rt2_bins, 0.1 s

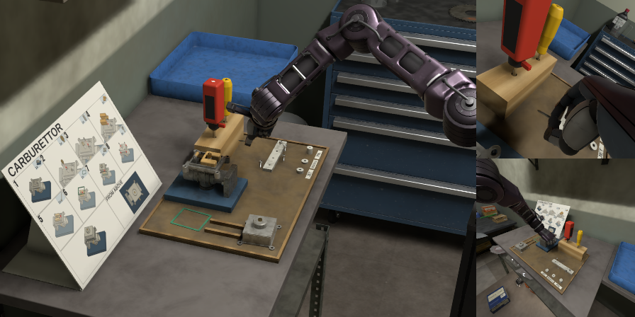R -50 -677 1012, 6 -27 -96, -98 -22 0, 0, tips 15 33 90, 16 44 92, 6 37 57, -8 35 50, -18 34 46. Base. Camera 1495 -35 2002, -78 -34 -53, -40 91 1

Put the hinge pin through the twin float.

0 129 126 132 127 128 140 255 128 128 128 128 128 128 128 128 128 128 128 128 128 128 128 128 128 128
